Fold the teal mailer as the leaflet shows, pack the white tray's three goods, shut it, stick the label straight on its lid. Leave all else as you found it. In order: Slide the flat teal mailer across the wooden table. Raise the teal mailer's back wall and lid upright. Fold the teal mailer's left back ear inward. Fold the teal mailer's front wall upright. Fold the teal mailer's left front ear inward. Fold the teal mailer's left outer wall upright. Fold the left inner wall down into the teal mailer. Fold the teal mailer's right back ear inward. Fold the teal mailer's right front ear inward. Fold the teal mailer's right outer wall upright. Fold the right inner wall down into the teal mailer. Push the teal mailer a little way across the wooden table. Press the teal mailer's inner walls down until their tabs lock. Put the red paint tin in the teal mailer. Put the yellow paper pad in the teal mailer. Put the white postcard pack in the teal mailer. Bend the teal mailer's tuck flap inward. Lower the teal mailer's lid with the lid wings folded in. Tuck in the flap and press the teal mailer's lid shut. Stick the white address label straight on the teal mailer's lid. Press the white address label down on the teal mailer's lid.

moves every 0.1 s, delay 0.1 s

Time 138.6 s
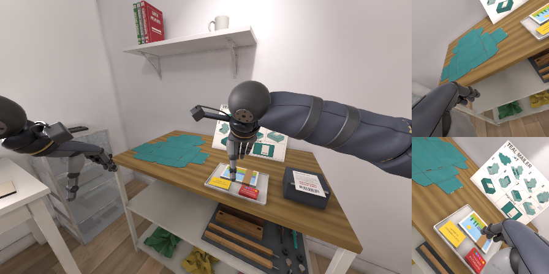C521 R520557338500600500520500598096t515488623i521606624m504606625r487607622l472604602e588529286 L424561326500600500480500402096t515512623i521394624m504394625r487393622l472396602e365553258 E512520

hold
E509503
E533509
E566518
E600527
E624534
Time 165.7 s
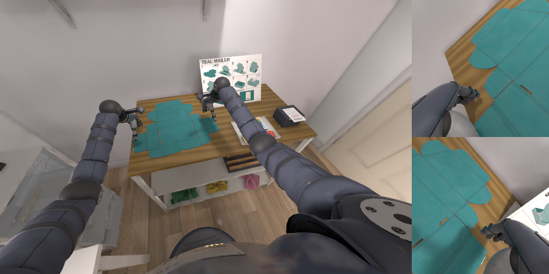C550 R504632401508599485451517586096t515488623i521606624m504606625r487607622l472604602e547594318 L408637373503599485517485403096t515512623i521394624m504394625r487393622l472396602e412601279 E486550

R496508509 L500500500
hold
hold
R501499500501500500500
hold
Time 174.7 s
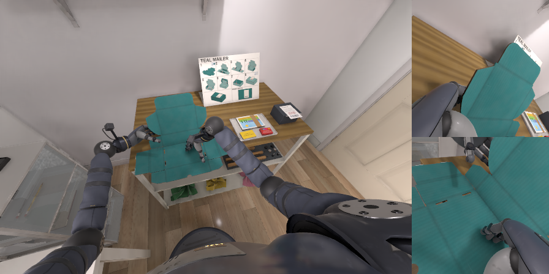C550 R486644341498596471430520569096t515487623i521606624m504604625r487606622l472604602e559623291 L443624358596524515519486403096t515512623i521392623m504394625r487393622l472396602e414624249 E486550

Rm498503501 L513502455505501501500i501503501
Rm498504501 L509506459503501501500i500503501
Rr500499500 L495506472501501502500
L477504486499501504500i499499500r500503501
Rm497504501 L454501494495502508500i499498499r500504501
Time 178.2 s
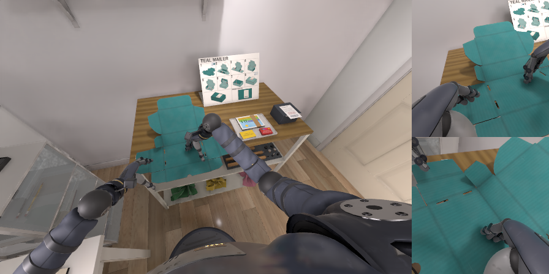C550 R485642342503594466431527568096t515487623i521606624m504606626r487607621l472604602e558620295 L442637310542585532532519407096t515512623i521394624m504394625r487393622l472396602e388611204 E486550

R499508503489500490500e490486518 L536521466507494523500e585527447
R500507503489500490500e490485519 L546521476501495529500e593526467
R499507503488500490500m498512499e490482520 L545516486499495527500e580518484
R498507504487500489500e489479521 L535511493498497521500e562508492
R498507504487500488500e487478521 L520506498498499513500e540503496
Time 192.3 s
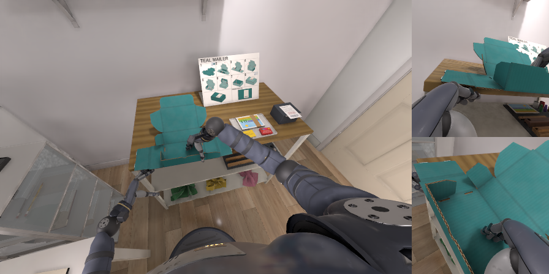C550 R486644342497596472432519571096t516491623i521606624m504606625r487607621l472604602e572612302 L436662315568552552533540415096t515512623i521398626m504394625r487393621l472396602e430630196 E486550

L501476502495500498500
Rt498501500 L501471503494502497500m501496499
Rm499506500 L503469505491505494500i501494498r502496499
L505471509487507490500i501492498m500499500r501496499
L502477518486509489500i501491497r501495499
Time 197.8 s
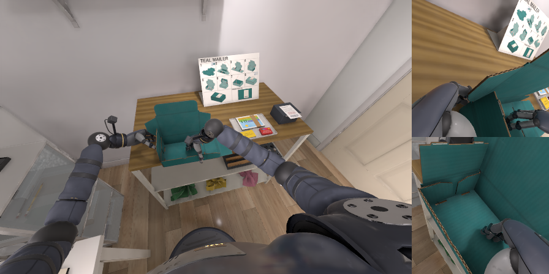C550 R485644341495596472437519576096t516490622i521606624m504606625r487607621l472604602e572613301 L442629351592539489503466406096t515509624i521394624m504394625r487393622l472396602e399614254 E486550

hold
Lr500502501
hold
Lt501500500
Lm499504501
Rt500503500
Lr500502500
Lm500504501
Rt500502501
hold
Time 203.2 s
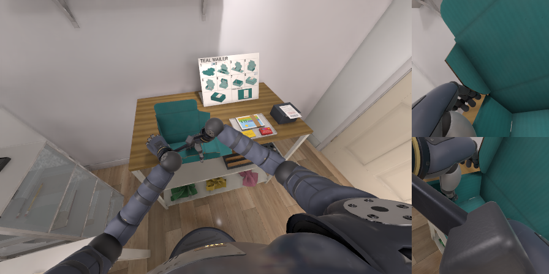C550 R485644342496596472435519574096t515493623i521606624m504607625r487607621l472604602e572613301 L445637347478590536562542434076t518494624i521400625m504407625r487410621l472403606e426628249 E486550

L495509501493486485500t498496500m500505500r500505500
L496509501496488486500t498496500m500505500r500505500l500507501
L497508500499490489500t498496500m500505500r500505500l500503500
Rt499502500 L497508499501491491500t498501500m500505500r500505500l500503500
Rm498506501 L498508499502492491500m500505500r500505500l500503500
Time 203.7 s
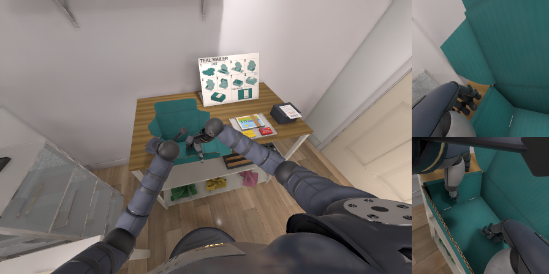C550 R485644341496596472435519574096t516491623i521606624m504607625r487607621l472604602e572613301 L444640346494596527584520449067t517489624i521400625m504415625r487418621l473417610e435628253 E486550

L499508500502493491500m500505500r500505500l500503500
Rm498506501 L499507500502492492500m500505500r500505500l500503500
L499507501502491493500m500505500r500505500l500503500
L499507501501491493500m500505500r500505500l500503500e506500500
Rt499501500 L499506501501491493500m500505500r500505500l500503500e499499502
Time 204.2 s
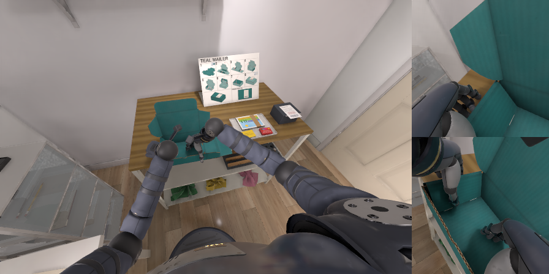C550 R485643342496596472435519574096t516491623i521606624m504607626r487607621l472604602e572613301 L445643345504595530593508463066t516492624i521400625m504423625r487426621l473422610e440630251 E486550

Rm498506500 L498506502501491494500m500505500r500505500l500504500e496498504
L499505502501491495500m500505500r500504500e500499504
L499504502500492496500m500505500r500504500l500504500e504499503
L500503501500492497500t500499500m500505500r500504500l500504500e504499504
L500502501500492497500m500505500r500504500l500504500e501498505
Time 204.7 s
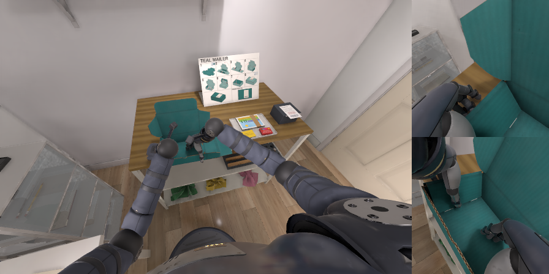C550 R485644342496596472435519574096t516492623i521606624m504607625r487607621l472604602e572613301 L445645345509594533598498479063t515493624i521400625m504431625r487433621l472428610e440629252 E486550

L499502501499493498500m500505500r500504500l500505500
Rm499506500 L499502502499494498500m500505500r500504500l500505500e498497506
L499502502499494499500m500505500r500504500l500506500
L499501502500495499500m500505500r500504500l500506500e495497506
L499501502500496499500m500505500r500504500l500506500
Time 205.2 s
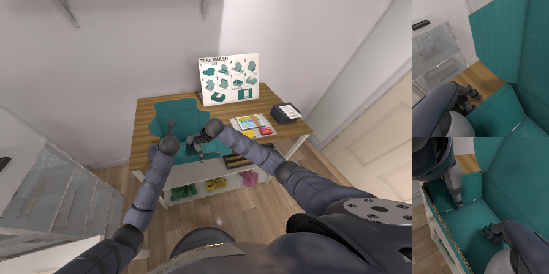C550 R485644342496596472435519574096t516491623i521606624m504607625r487607621l472604602e572613301 L445645344508594534599495491060t515494624i521400625m504439625r487440621l472436610e440628255 E486550

L498501502m500505500r500505500l500506500e494498505
L498500502499498500500m500505500r500505500l500506500e496498504
L498500502t500498500m500505500r500505500l500506500
L498500502500499500500t500497500i500502500r500502500l500502500
Lt501481499i499510502m500504498r500482500l501482499
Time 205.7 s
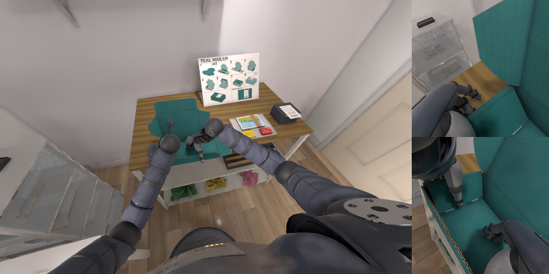C550 R485644341496596472435519574096t516491623i521606624m504607625r487607621l472604602e572613301 L445644344507594534600495495057t515494624i521400625m504445626r487447621l472445610e438627257 E486550

L498501502t502466495i499517502m501507495
L498501502t502460491i499521502m501510494
L497501502t501473492m501511493l500495500
Lt501473491i500515497m501520492r500506500l500505500
Rm498505500 Lt502468489i500517495m502521492r500512500l500512500
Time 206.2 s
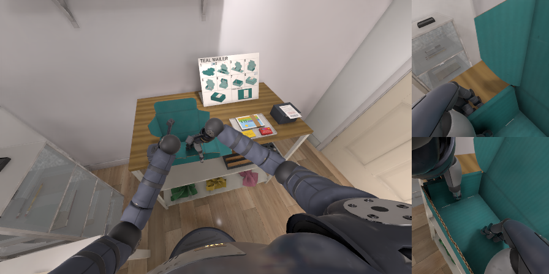C550 R485644341496596472435519574096t516491623i521606624m504607625r487607621l472604602e571613301 L444644344507594534600495495024t516474623i520423627m504446625r487428622l472427609e438627256 E486550

Lt502468489r500515500l500514500
Lm502519490r500511500l500511500
Lt503473489i500503498r500508500l500508500
Lt504472489i500503499m503518489r500505500
Ll500503500
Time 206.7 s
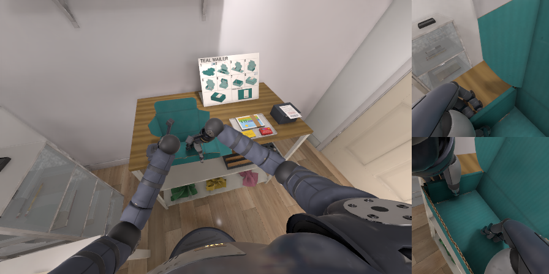C550 R485644341496596472435519574096t516491623i521606624m504607625r487607621l472604602e572613301 L444644344506594535600495495007t515467623i520440622m503450627r487446622l472444609e438627257 E486550

L498502502t504472488m503519489r500502500l500502500
Rm498504501 Lt504471488i500502500r500502500l500503500
hold
hold
Lt503470487i500501500m503520488r500502500l501501500
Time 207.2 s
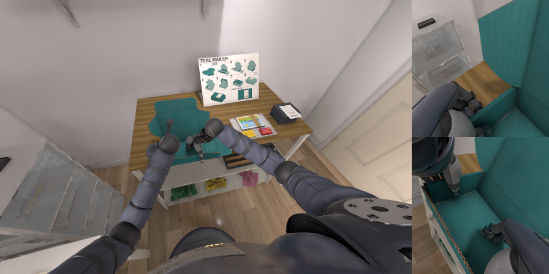C550 R485644341496596472435519573096t516491623i521606624m504607625r487607621l472604602e571613301 L444643344506594535600495495005t515466623i520443622m503449627r487450622l472448609e438627257 E486550

Rt498501500m498504502
hold
hold
Rm498504501
Rt499501500
hold
Lt503471487m503521486
R501515499494499496500
hold
hold
Rm499504500
hold
hold
R501514498m498505500
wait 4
Rm499504501
hold
Rm499504502
Lt503472488m503522485
hold
hold
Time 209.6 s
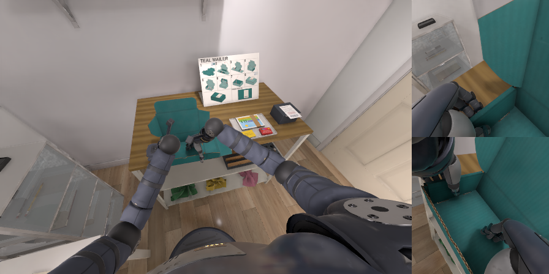C550 R485644342496596472435519573096t516491622i521606624m504606626r487607621l472604602e571613301 L444643344506594535600495495005t515466623i520443622m503449627r487451622l473449609e438627257 E486550

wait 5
Rm498504500
hold
hold
hold
L498504502t502478492i500497500m502518489
L498505502t502483495i500494501m502516490
L498506502t501487497i501493502m502516491
Rm499504501 L498507503t500489497i501494502m501515491
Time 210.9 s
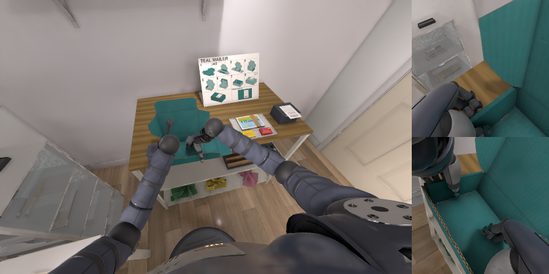C550 R485644342496596472435519573096t516491622i521606624m504607625r487607621l472604602e572613302 L444644344506594535600495495008t515467624i520439622m504450626r487451622l473449609e438627257 E486550

Lt500489497i500496501m501514492
Lt500489497i500497501m501512493
L500506502t500490497
Li500498500m500511494
hold
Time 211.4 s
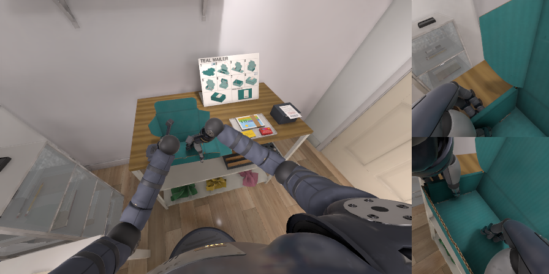C550 R485644342496596472435519573096t516491622i521606624m504607625r487607621l472604602e572613302 L444644344506594535600495496012t516469624i521433624m506451626r487451622l473449609e438627256 E486550

Lt500492498i500499500m498509495
Rm499503502 Lt499497499m498504498
Lt499500500m500499500r500499500l500499500
Lt500502500i500499500m502498500r500498500l500498500
Lt500503500i500497500m501496500r500496500l500496500
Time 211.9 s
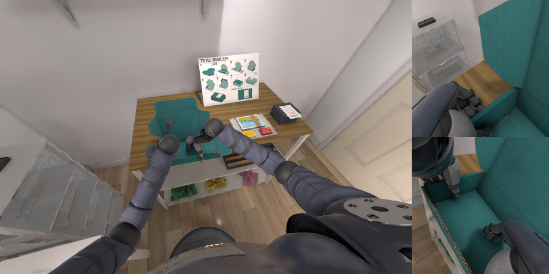C550 R485644342496596472435519573096t516491622i521606624m504606626r487607621l472604602e572613301 L444644344506594535600495496014t516470625i521432624m506450626r487451622l473448609e438627256 E486550

Rm500504501 Lt500504500i500496500m501496500r500495500l500495500
Lt500509500i500488501m501480500r500482500l499484500
Lt499516500i500481501m501471500r500469500l500478501
L499502502t499522500i500475501m499471501r500466500l499471500
Rm499504500 Lt499525500i500479500m498471500r501474500l500471496
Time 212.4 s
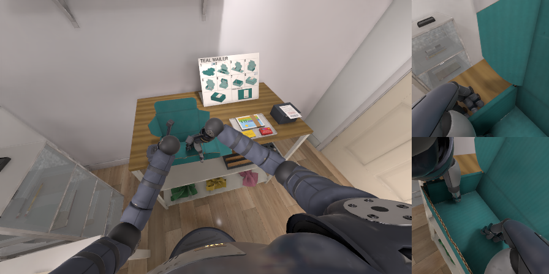C550 R485644342496596472435519574096t516491622i521606624m504606626r487607621l472604602e572613301 L444645344506594535600495496049t515484625i521414626m507426626r487425622l472428610e438627256 E486550

Lt500523498m499479500r501478499l500478494
Lt500516498i500493499m498480499r500486499l501486495
Rm499504501 Lr500490499l501493497
Lr500494500l500496498
Lr500496500l500496498
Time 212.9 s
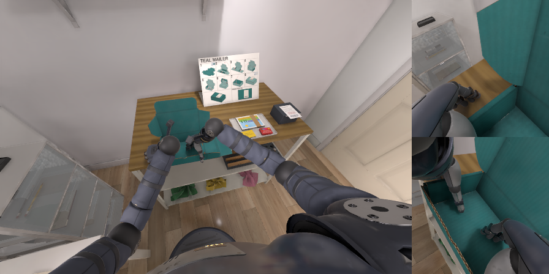C550 R485644342496596472435519574096t516491622i521606624m504606625r487607621l472604602e572613301 L444645344506594535600495496096t515512623i521396625m504394626r488396622l472399604e438627256 E486550

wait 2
R501513498
R501511498
R501504499
R501495499 L500500502
R500483500495500498500 L500495501500500501500
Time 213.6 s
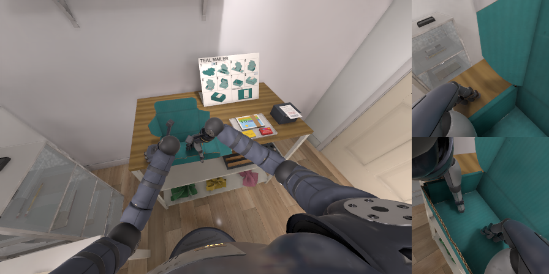C550 R486643341497596471435520573096t515491622i521606624m504608626r487607621l472604602e572612301 L444645343506594534600495496096t515512623i521396625m504393626r488393622l472395602e438627256 E486550

R499471501t500498501m499500500 L502489499501501503500
R500462499t501496500m500497499 L503483498501503504500
R502458499 L503478497501505503500
R511469504499504499500m501498500 L504473497501509502500
R524483510497509499500t500499500m501499500 L505472495500514501500e486497503
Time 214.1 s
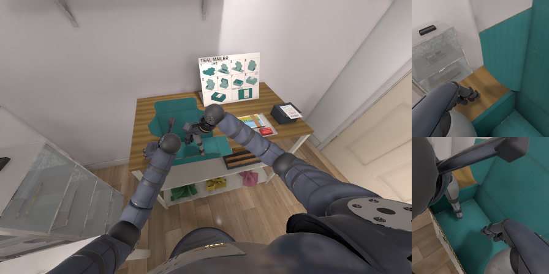C550 R486628340499595467435524572096t515489623i521606624m503607625r487607621l472604602e570607307 L445638343504593535600499492096t515512623i521396625m504393626r488393622l472395602e438626257 E486550

R542493519495515500500 L506474494499519501500
R555496528493519501500 L506479493498523500500
R557503536493517502500 L509485492497528499500
R551509542493513503500 L513491492496532498500e476498494
R536517541495508502500 L515494493494536497500e465491500
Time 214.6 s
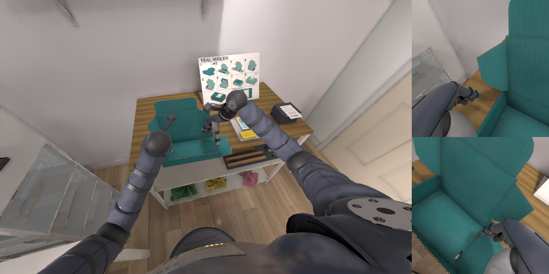C550 R508623352488591460456531584096t515488623i521606624m504606625r487607621l472604602e582604305 L449626339516594530589499455096t515512623i521396625m504393626r488393622l472395602e429625256 E486550

R520521538497505502500 L517494494492540497500e465487504
R504522530 L516495495492541498500e473487506
R494519522 L514497497492541499500
R493512511 L511500499493541501500
R496505504 L509502500493541501500
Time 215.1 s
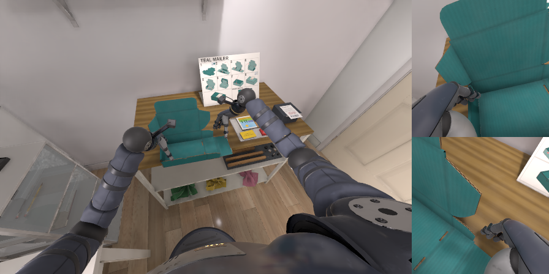C550 R517633370482588456462535586096t515488623i521606624m504606625r487607621l472604602e581602307 L458623335529596499538487408096t515512623i521396625m504393626r488393622l472395602e414620258 E486550

R499501500 L507505501492542502500
L505507503493541503500
L503506503496527501500
L501503501498511500500
hold
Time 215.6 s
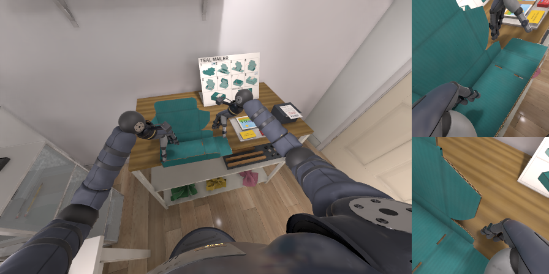C551 R516634371482588457462534586096t515488623i521606624m504606625r487607621l472604602e580602307 L461625334515595471471476407096t515512623i521396625m504393626r488393622l472395602e409612266 E486550

hold
hold
hold
L500500500
L501499499
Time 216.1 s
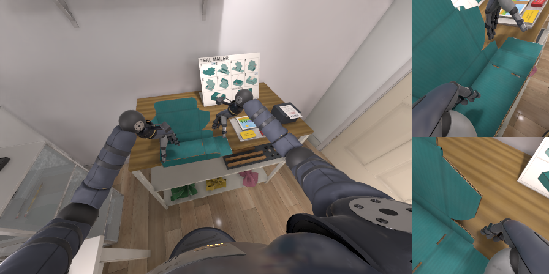C550 R516634371482588457462534586096t515488623i521606624m504606625r487607621l472604602e580602307 L461626334514594470470476408096t515512623i521396625m504393626r488393622l472395602e409611266 E486550

hold
L500500499
hold
hold
hold
Re489510497
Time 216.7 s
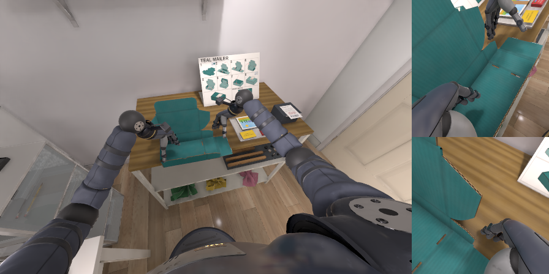C550 R516634371482588457462534586096t515488623i521606624m504606625r487607621l472604602e580602307 L461625334514594470470476408096t515512623i521396625m504393626r488393622l472395602e409612266 E486550

Re480517494
Re476518493
Re476515494
R500500500e476513494
Re482509496
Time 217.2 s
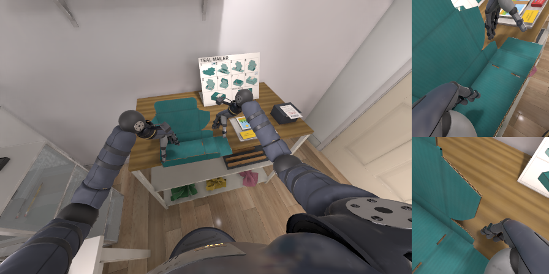C550 R516634371482588457462534586096t515488623i521606624m504606625r487607621l472604602e571609305 L461625334514594470470476408096t515512623i521396625m504393626r488393622l472395602e409611266 E486550

hold
R500500500
hold
hold
L500517502498500501500
L501533504496500502500
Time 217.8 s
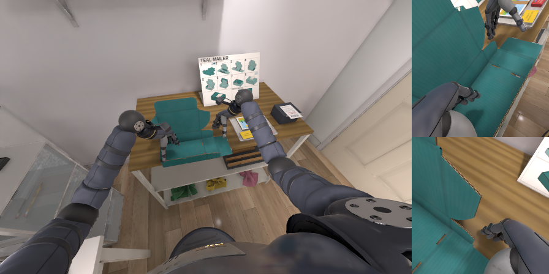C550 R516634371482588457462534586096t515488623i521606624m504606625r487607621l472604602e566611304 L461626334514594470470476408096t515512623i521396625m504393626r488393622l472395602e409611266 E486550

R499500500 L501534505495500502500
L500526506495500501500
R498500499500501500500 L499519507496500501500
R497501499 L499515507497500501500
R495501498499500500500 L499514505
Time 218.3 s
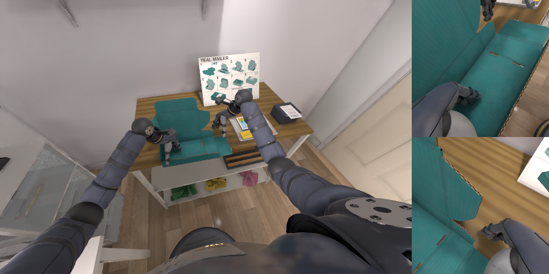C550 R516634370482588457463534586096t515488623i521606624m504606625r487607621l472604602e566611303 L461640337511592462470466411096t515512623i521396625m504393626r488393622l472395602e412613266 E486550

R492501497498500500500 L500515501
R490502495497501500500 L499516499
R489503491497501500500 L499516498498500500500t499495501r499497500
R493501479 L499516498499500500500t499494502m498495499
R496498468 L498517496500500499500t498492502m498493499r499495499
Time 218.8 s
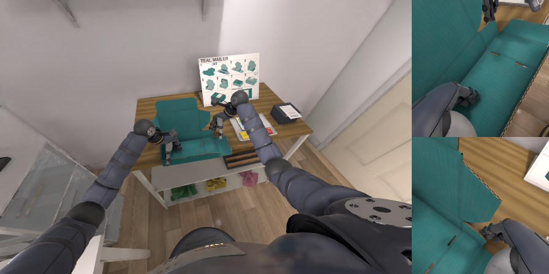C550 R511634367481587454463537585096t515488623i521606624m504606625r487607621l472604602e564613304 L461642339511593465471470409096t516517621i521396625m505398626r488397622l472395602e412613268 E486550

R490497465499502500500 L498517495501501498500t498492503m498492499r498493499
R478498470499504500500 L498517495501501498500t497490503m498492499r498493499
R466500480500507501500 Lt496490503m498492499
R461503491502510501500i501497501 Lt496490503m499492499r499494498
R462504501502512501500e484502500 Lr499494498
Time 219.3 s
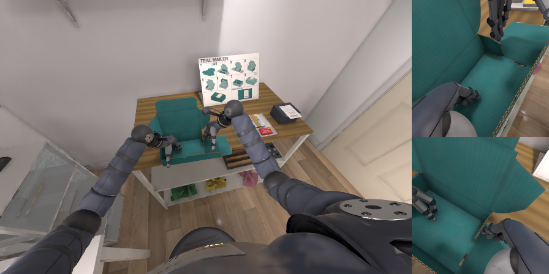C550 R501632351476587457471536589096t515488623i520607624m504606625r487607621l472604602e562620295 L461643338513595473470477407096t517514623i521396625m504395625r488395622l472395602e410616263 E486550

R467504508501512501500e493495508 Lt497492502
R478504512501510500500e497493510 Lm499492500r499494498
R488504511501506500500e499495507 Lt497494501r499494498
R500500506500501501500i500502500e505498503
R512496502501496502500 Lt498496501m498490500r500501501
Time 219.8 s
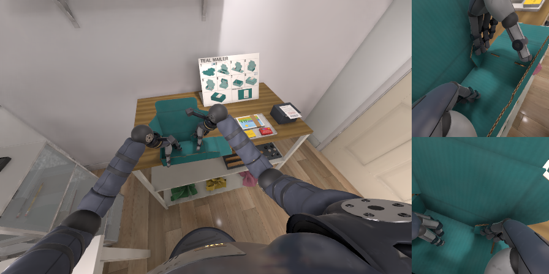C550 R488634354469588464486533593096t515488623i521605624m504605626r487607621l472604602e558619297 L461643338513595473470478407096t515509624i521396625m504396625r487389620l472395602e410616263 E486550

R530490497502490503500 L499515499495500500500t498497500r501504501
R544486490504486505500 Lt498498500m498489499r501504501
R548488480507485505500 Lm498488499r501503501
R545494471509486505500 Lt499498500m498487499
R539500463512488504500 Lt499498500m498486499
